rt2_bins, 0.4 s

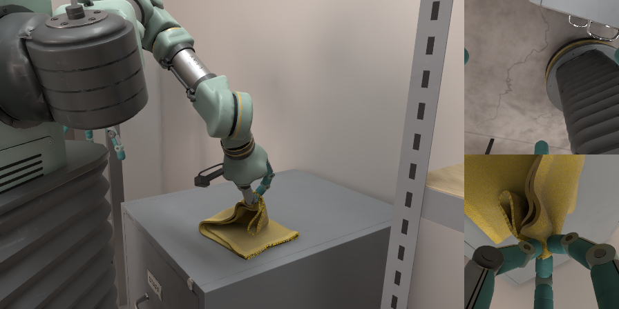R 445 -327 102, 58 -12 -80, 81 9 58, 5, tips 0 -6 146, 11 7 146, -8 8 146. L 475 77 160, 0 0 -100, 0 -100 0, 142, tips 0 82 147, 71 -41 147, -71 -41 147. Camera -316 -441 394, 94 20 -26, 21 -98 1

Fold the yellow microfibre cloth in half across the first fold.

0 131 129 134 124 122 130 182 128 128 128 128 128 128 128 128 128 128 128 128 128 128 128 0 128 128 128 128 128 128 128 128 128
